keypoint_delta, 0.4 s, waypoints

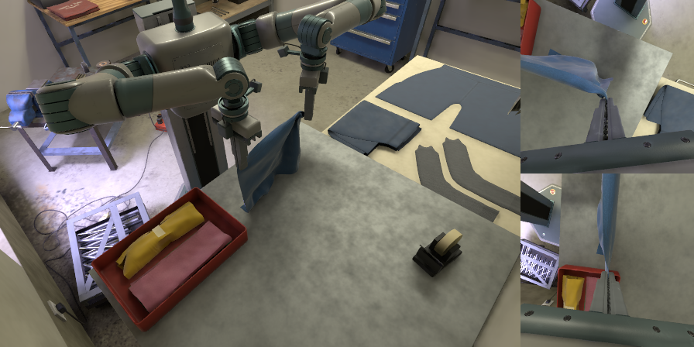R -84 636 630, 0 100 0, 71 0 -71, 2. L 117 636 830, -1 100 0, 26 1 97, 3. Base. Camera 887, -4 73 68, 100 5 0

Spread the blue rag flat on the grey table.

R527538468509501500503500506 L530539470499499495504499503 B499500500
